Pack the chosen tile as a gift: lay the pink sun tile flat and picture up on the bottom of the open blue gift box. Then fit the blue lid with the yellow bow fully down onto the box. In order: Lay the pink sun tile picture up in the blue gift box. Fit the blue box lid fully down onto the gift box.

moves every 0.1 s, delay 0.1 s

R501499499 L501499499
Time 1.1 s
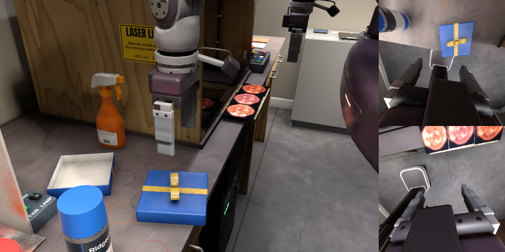C528 R583566487500600499536501593094e590449451 L497572372500600500536500593094e523454349

R501501499 L501502498
R500508499e500509500 L500508498e500509500
R500516498e500517499 L500516499e500517500
R500522498e500522501 L501522499e500523501
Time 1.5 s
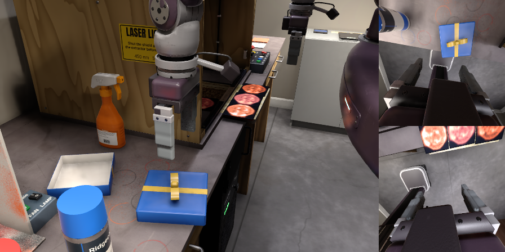C528 R583569487500600499536501593094e589450452 L497575372500600499536500593094e523456349

R501523499e500523503 L501525499e499524502
R501522499e500522501 L500522499e499522501
R501520499e500521500 L500520499e500521500
R500520499e500521500 L501520498e500521500
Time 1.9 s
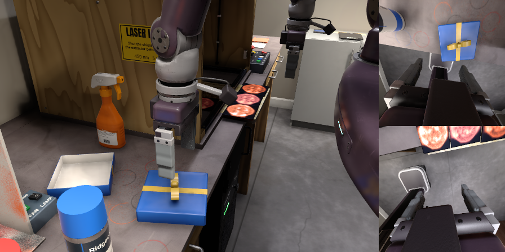C528 R583580487500600499536501593094e589460452 L497585372501600499536500593094e522466350

R500517498e500520499 L501518498e501519499
R501511499e501514496 L501511499e503514498
R501503499
hold
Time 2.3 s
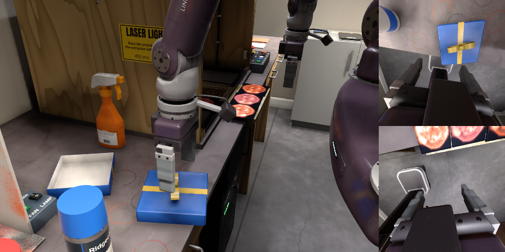C528 R583586487500600499536501593094e590468452 L497592372500600499536500593094e523474349

hold
hold
hold
L500500498
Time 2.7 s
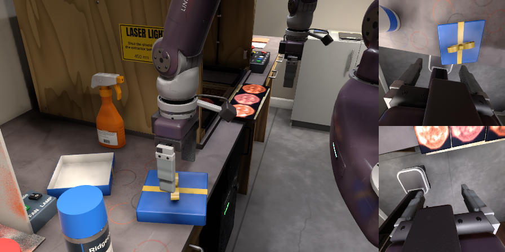C528 R583586487500600499536501593094e590469451 L497592372500600499536500593094e523474349

R501500501501501500500
R502503507503504499500
R503506514506506499500
R504508521509509500500
